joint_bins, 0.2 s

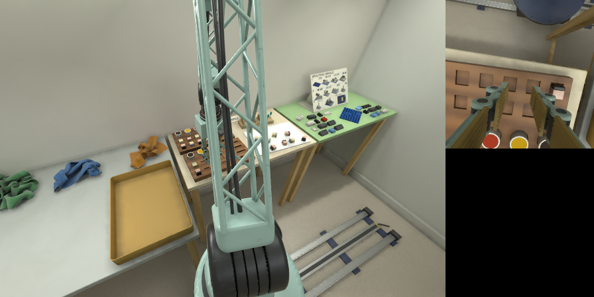R joints 56 28 136 3 16 -19, 324 -423 105, 1 0 -100, 63 77 1, 40. Torso joints 102. Base. Camera 14 134 738, 31 -68 -67, -91 -41 0

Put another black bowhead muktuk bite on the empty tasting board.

148 131 120 124 133 113 58 128 128 128 128
